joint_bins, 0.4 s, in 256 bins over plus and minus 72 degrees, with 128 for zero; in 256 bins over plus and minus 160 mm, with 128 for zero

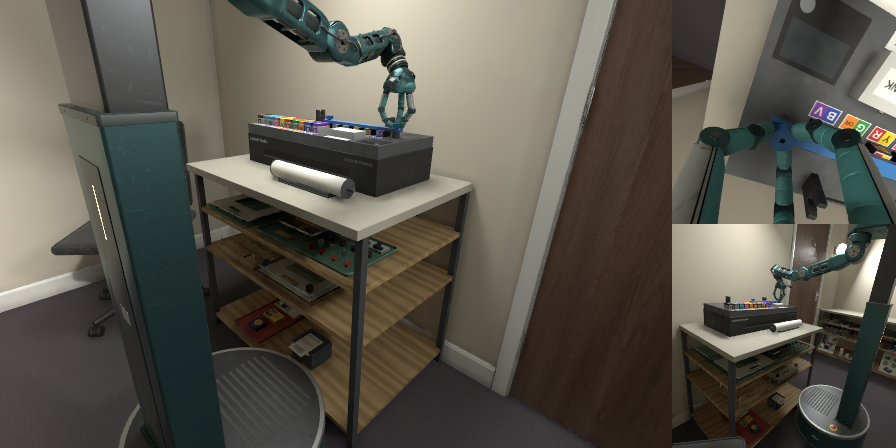R joints -4 62 40 -41 -107 -89, 650 -25 974, 0 0 -100, 13 99 0, 20, tips 0 -20 150, 15 9 149, -15 9 149. Torso joints 680. Base. Camera -306 -684 1107, 67 64 -38, 70 -72 2

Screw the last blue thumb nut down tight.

128 129 126 129 125 133 9 128 128 128 128 129 128 127 129 129 128 128 128 128
